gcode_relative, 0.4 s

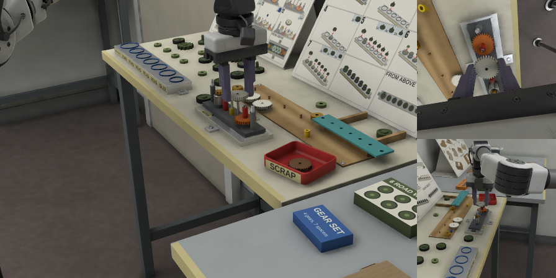R 693 26 80, 0 -1 -100, -96 -28 0, 39. Camera 478 -1053 508, 13 89 -43, 98 -17 -6

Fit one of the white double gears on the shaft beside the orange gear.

G91 G1 X0.2 Y0.5 Z-26.1 A0.0 B0.0 C0.0 S32.9
